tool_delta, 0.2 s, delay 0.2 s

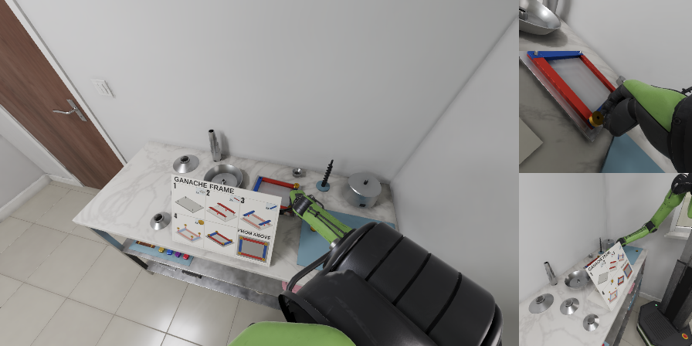R 155 799 507, 5 100 8, 1 -8 100, 0, tips 10 44 120, 23 58 125, 7 52 124, -10 43 56. Base. Head -38 48. Camera 837, 0 75 67, 100 0 0

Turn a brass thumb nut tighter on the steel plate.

R505497499495498487500t508523488i498482493m497484491r500500500 B500500501
